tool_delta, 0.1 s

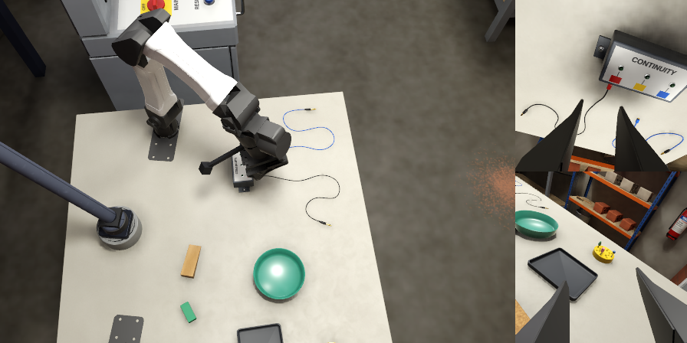R -104 1021 -9, 83 17 53, 52 -57 -64, 75. L -31 1080 524, 31 95 0, -19 6 98, 39. Camera 1151, -2 90 43, 100 2 0

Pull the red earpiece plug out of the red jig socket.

L502498503498499503500
